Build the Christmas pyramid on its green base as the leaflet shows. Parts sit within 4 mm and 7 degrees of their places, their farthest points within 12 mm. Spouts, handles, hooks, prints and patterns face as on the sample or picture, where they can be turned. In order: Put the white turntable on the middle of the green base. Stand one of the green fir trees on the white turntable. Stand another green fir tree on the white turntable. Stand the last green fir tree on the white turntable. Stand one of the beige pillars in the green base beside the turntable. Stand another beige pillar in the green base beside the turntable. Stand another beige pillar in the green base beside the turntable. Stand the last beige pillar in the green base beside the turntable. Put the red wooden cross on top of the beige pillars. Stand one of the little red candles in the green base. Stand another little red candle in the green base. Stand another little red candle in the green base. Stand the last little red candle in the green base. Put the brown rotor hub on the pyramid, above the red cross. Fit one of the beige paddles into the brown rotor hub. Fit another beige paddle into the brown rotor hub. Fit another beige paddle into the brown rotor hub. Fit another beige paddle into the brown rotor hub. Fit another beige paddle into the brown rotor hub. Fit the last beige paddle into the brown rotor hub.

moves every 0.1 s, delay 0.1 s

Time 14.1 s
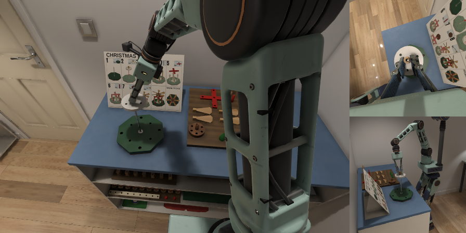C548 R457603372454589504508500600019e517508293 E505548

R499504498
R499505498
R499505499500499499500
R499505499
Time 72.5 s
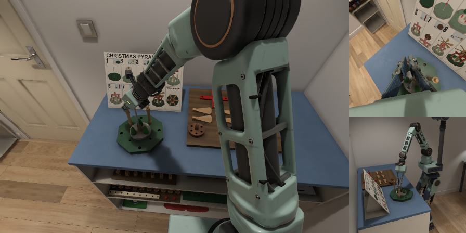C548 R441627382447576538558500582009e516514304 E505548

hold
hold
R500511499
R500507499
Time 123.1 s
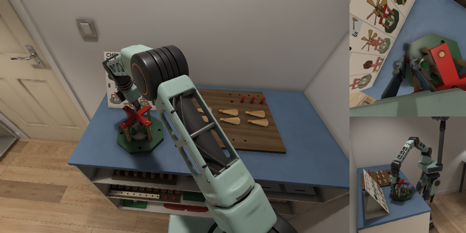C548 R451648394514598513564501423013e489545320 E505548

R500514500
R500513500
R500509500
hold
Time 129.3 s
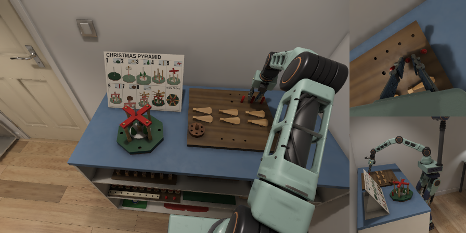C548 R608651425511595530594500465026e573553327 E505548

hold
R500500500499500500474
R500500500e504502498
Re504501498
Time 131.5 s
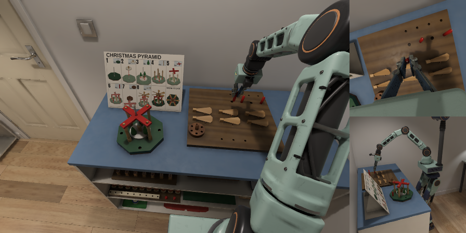C548 R569633409502595532600499495013e561524311 E505548

R449505480500488501500
R449505480500488501500
R448504480499488500500
R449504480499488500500
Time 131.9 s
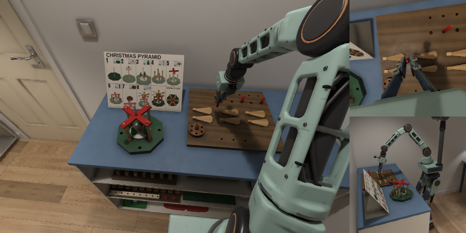C548 R546635401496595531599500514013e554518307 E505548

R449505480500488501500
R448505479500487501500
R448504479500488500500
R449504480499488500500
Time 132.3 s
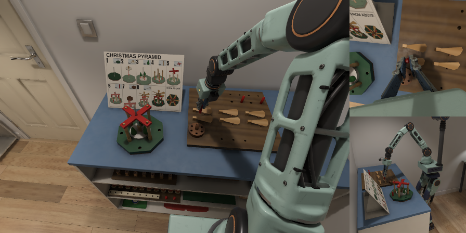C548 R524637392490595530595499531013e547515305 E505548

R448505480499488501500
R449505480500488501500
R448504479500488500500e486500501
R448505479500488500500e485501503
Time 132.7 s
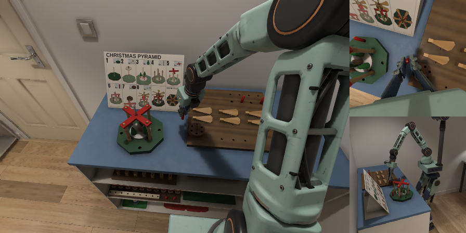C548 R501639383485595528588500548013e540514305 E505548

R450505480500488501500
R455507482500489501500
R463508486500491500500
R474509490500494500500
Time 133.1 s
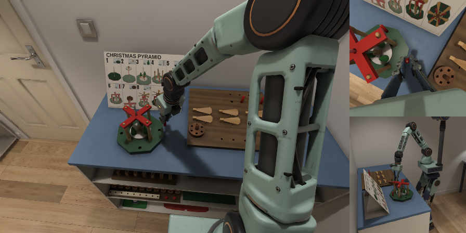C548 R481642375481595525579499562013e532515307 E505548

R487508495499497501500
hold
R500501500500500500500
hold
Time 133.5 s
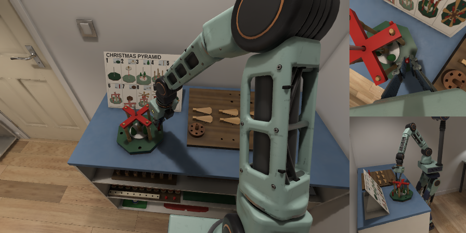C548 R477644373480595524577500564013e531516308 E505548

hold
R501502501
R501504502499500500500
R501505502
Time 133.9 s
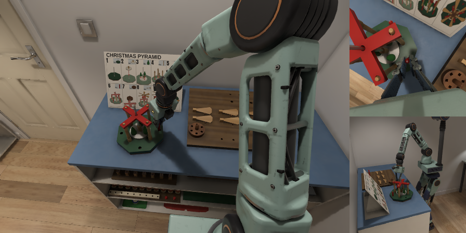C548 R478645374480595524577500564013e530517309 E505548

R501506501499500499500
R500507500
R500508500
R500510500
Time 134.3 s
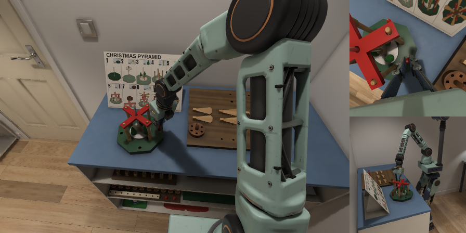C548 R478648374481595523577500564013e530518311 E505548

R500512499
R500512500
R500511500
hold
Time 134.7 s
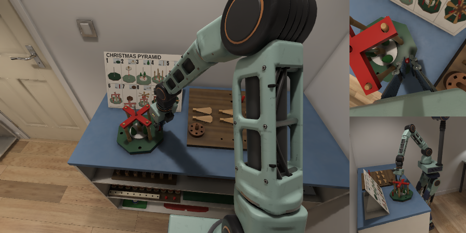C548 R478651375481595523577500564013e528519313 E505548

hold
R501506499
R501504499
R500501500
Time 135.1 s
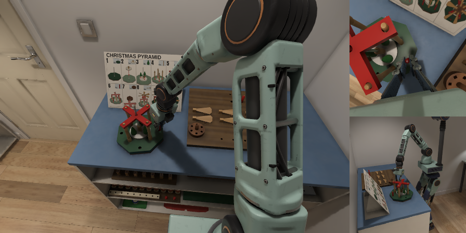C548 R478651374480595524577500564013e528519312 E505548

R500499500
hold
hold
R500499499500500500510
R500499499500500500509
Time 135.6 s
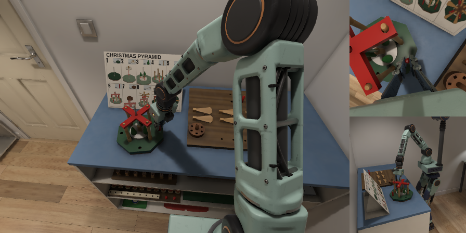C548 R478650374481595523577500564013e529519312 E505548

hold
hold
hold
hold
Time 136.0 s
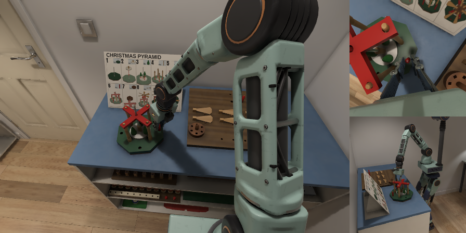C548 R478650374481595523577500564022e529519312 E505548

R503496497
R507492493
R512484486
R517479482
R527478484500502500500
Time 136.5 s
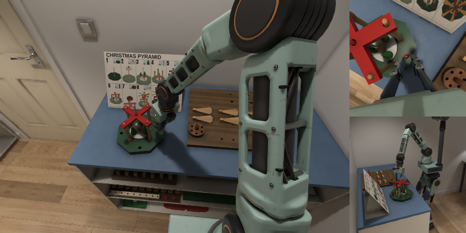C548 R482645369481595523577500564022e533513304 E505548

R535480492500505501504
R543486503500507501500
R548493513501509500500
R549498520501511500500
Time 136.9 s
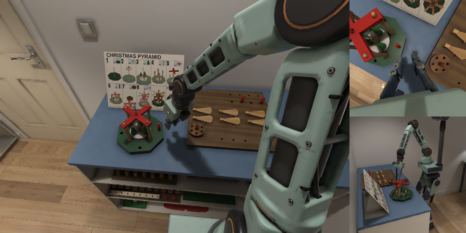C548 R498638368482595526582500557026e542509296 E505548

R549500522501512500500
R550500522501511500500
R549500523502511500500
R548500522502511499500
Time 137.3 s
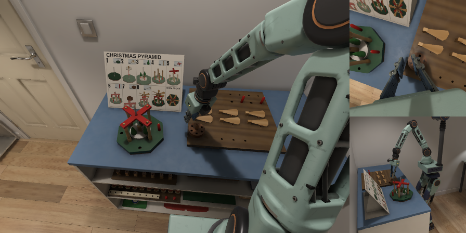C548 R520637377486594530590500543026e550510297 E505548

R548500522502511499500
R550500523502512500500
R549500522502511500500
R549500522501511500500
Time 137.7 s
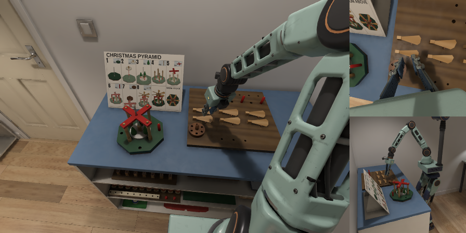C548 R542637387491594534596499526026e557514299 E505548

R548500522501511500500
R549500523502511499500
R549500522502511499500
R550500523502512500500
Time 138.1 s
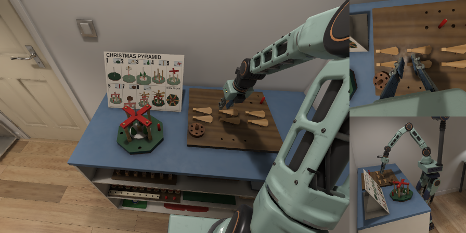C548 R563637397497593537599499510026e563519303 E505548

R550500523502512500500
R550500522502511499500e516516510
R548499522502511499500
R550499523502511500500
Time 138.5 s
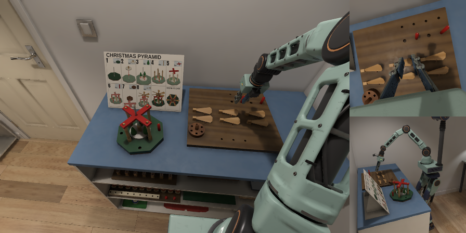C548 R585637407504592538600499493026e570526308 E505548

R549500523502511500500
R550501522502512499500
R548501522502511499500
R542502520502509499500
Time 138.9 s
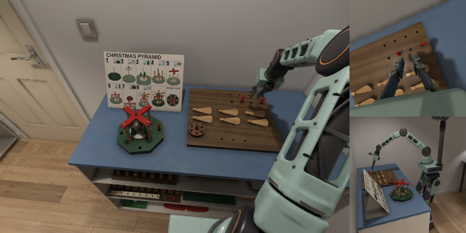C548 R605637415509592539598500478026e575534313 E505548

R536504516502508499500
R523506511502506500500
R513507506
R505504502501501499500
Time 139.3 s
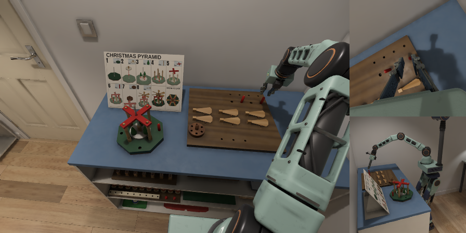C548 R620639423514591540594501466026e579546319 E505548

hold
hold
hold
R500504501
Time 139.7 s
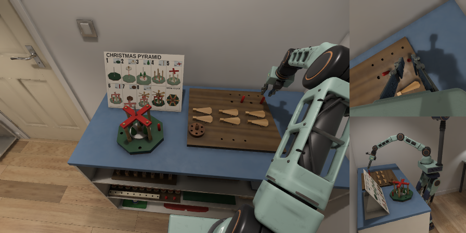C548 R621640423515590540594500466026e579546319 E505548

R499508501
R499514500
R500518500499500500500
R500520500
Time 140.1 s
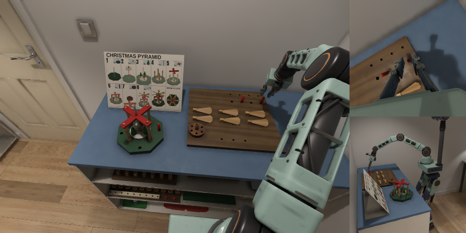C548 R621644423515591540594500466026e580549321 E505548

R500519500
R500513499
R500508499
hold
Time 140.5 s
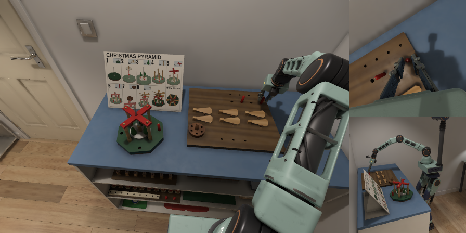C548 R621651423515591539594500466026e580551322 E505548

hold
R500499500500500500474
hold
hold
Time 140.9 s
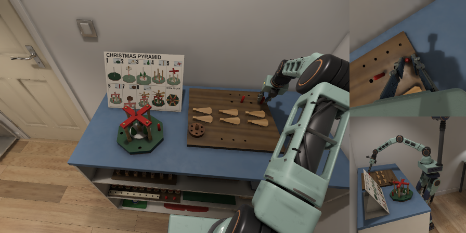C548 R621651423515591539594500466023e580552322 E505548

hold
hold
hold
hold
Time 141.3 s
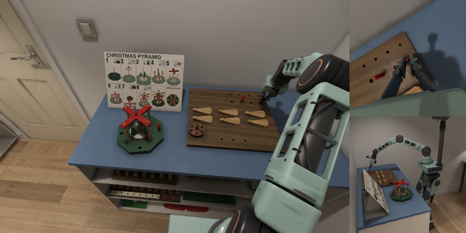C548 R621651423515591539594500466013e580552322 E505548

hold
R500495500
R499487500
R496476500
R491469499
R475466496
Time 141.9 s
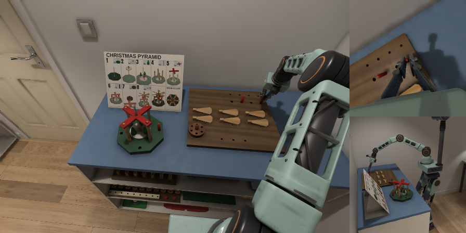C548 R620644423515591540594500466013e578546320 E505548

R460469494
R449473492
R443477491
R441478491
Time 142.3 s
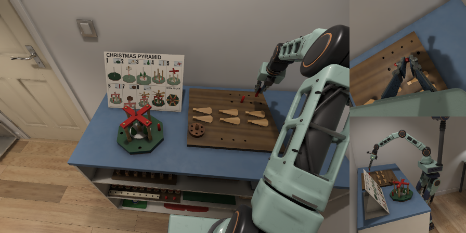C548 R601631420515590540594500466013e565530315 E505548

R441478491
R441477491e469476486
R442478491e471479486
R441479491e469481486
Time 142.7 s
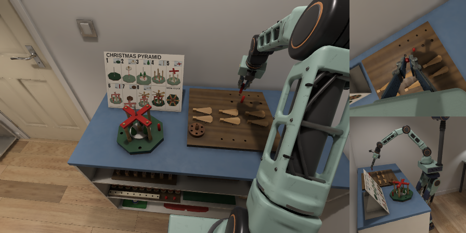C548 R576621416515590540594500466013e551519309 E505548

R440480490e470484486
R440482489e471486485
R440483487e473487485
R440485486e475489486
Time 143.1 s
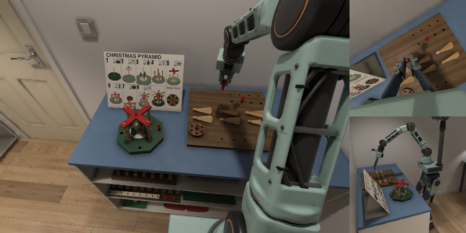C548 R549613411515591540594500466013e538512303 E505548

R441487486500500500500e477492487
R441489485
R440490483
R440492482
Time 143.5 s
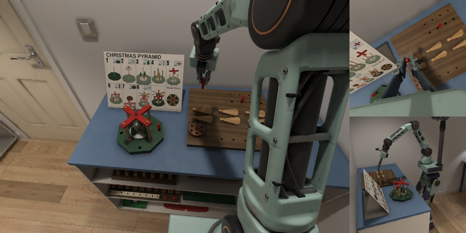C548 R523607404515590540594500466013e528509297 E505548

R441494481
R440496480
R440498479
R440499477
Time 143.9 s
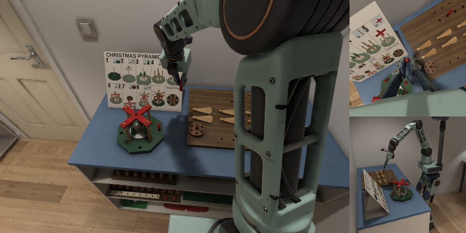C548 R497604395515590540594500466013e519508294 E505548

R441501476
R441502476500500500500
R442503476
R442503477
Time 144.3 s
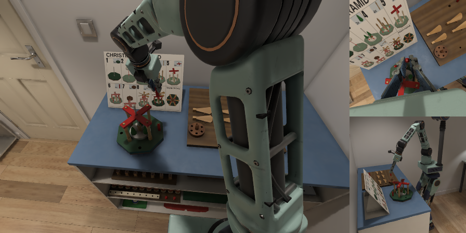C548 R470605385515590540594500465013e509510292 E505548

R442505477
R442511476
R445518477
R453529480500500500500e471519508
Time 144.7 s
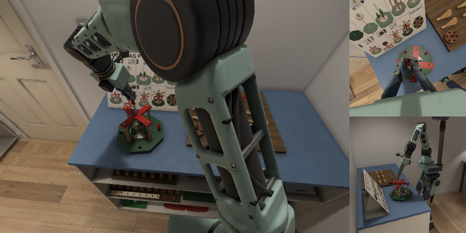C548 R445608374515590540594500465013e496516294 E505548

R463539484
R479549491
R491555496
R499552499
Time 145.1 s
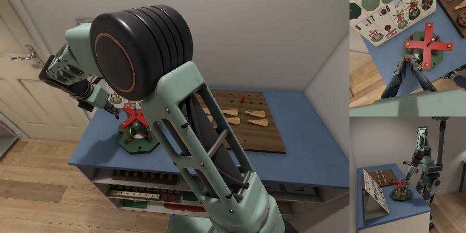C548 R431627368515590540594499465013e485526298 E505548

R501543499
R500530499
R500517500
R501507500
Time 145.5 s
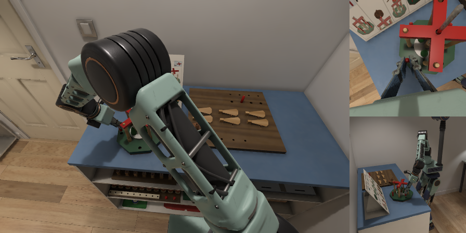C548 R431644368515590540594500465013e481531300 E505548

hold
R500500500
hold
hold
R499500500
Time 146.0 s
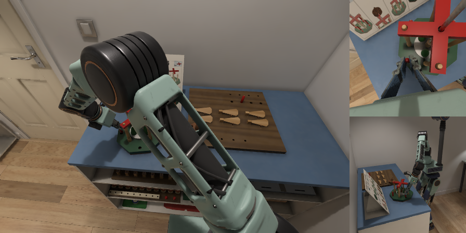C548 R431645368515591540594500465013e480531300 E505548

R499502499500500501500
R499504499
R499504500500500502500
R499506500
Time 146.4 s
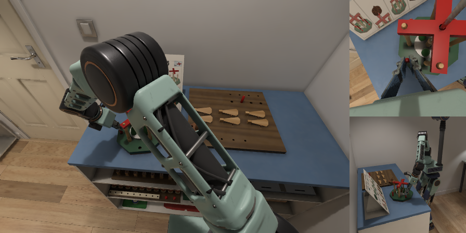C548 R431646368513591540594502465013e480531300 E505548

R500508500
R500511500
R499513500
R499513500
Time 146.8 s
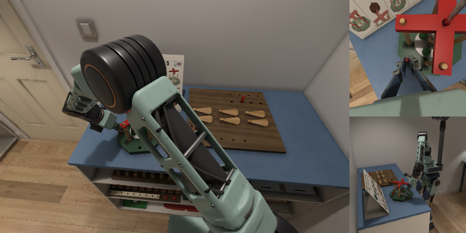C548 R430650368513591540594502465013e479533301 E505548

R500512500
hold
hold
R500506500
R500504500
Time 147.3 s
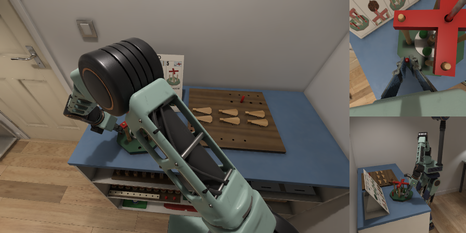C548 R430651368513591541594502465013e478534301 E505548

R500501500
R500499500
hold
hold
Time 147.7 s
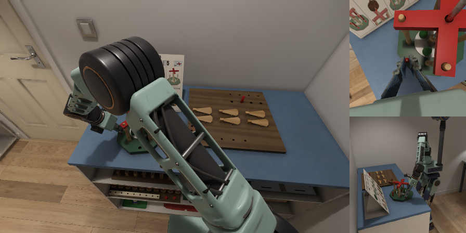C548 R431650368513591540594502465013e479533301 E505548

R500499500500500500510
R500499500500500500509
hold
hold
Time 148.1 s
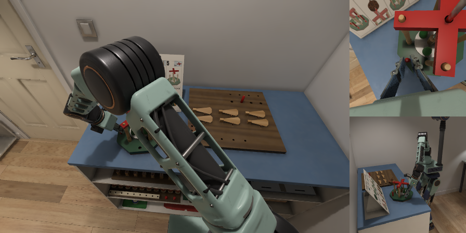C548 R431650368513591540594502465022e479533301 E505548

hold
hold
R500494500
R500486500
R500474500
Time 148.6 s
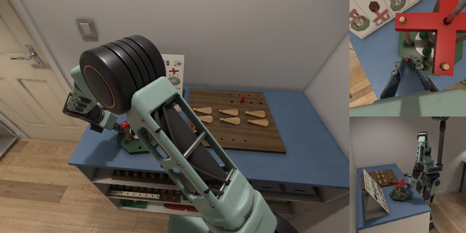C548 R431647368513591540594502465022e480532300 E505548

R499463501
R499451501e518482495
R500443501
R505440503
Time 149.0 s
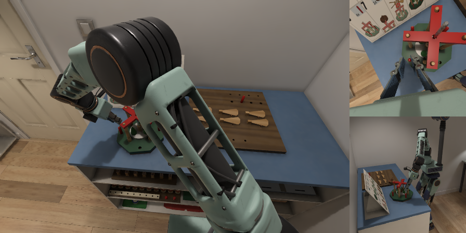C548 R431627368512591540594503465022e487523297 E505548

R512446504499500500500
R525457509
R539467515499500500504
R551482518
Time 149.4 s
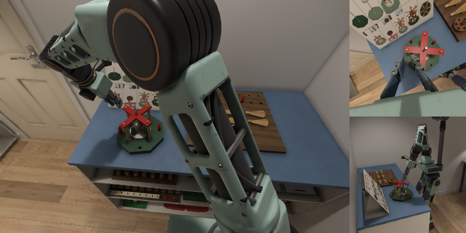C548 R441607372512591539594502466022e498515293 E505548

R557492520498500500500
R559500521
R559504521
R560505520499501500500
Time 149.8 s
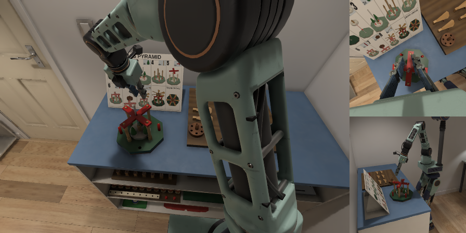C548 R467606381512592538594502466026e511509292 E505548

R559505520
R559507521499500500500
R559509521498500500500
R560510521
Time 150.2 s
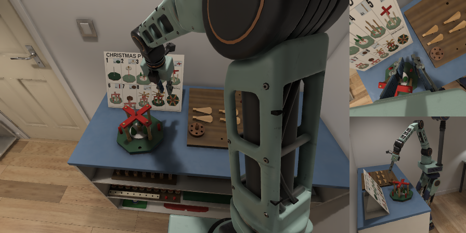C548 R493609390511593535594502465026e520508294 E505548

R558510520
R559511520499500500500
R559512521
R558513521499500500500
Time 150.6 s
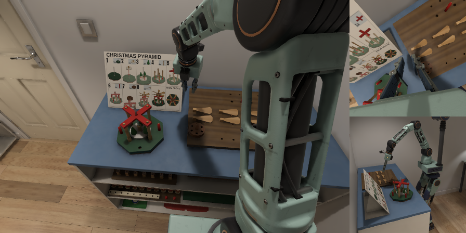C548 R519614400511593534594501466026e529510299 E505548

R557515519
R558516520499500500500
R558517520
R558518520e530518520
